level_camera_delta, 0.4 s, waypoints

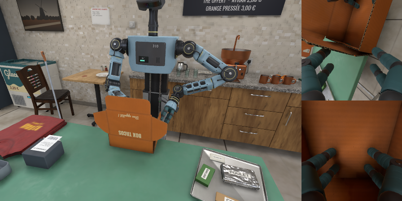R -136 567 729, 0 100 0, -20 0 -98, 57, tips 18 -36 131, 19 37 131, -19 33 131, -19 -33 131. L 80 484 775, -46 61 -64, -13 67 73, 75, tips 19 45 131, 19 -47 131, -19 -45 131, -19 46 131. Base. Camera 1364, 1 41 91, 100 -2 0

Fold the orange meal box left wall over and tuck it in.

R499507501500500500502t500498501i500501501m500505501r500495501 L471500473493542475450t500476497i500535495m500534494r500465494 B500500500
